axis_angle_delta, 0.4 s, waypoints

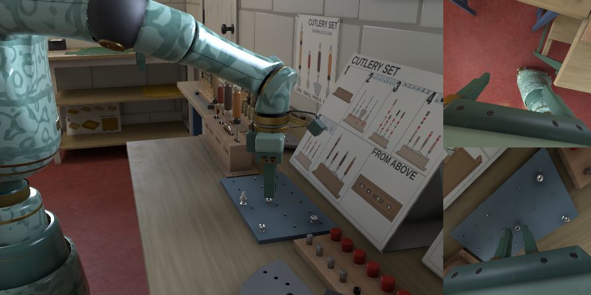R 573 -390 43, 1 0 -100, -42 -91 0, 22. L 387 317 190, 0 0 -100, 0 -100 0, 110. Base. Camera 295 -1134 402, 22 92 -33, 97 -24 -1

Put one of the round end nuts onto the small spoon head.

right position: -0.1 -0.1 -2.2
base: 0.0 0.0 0.0
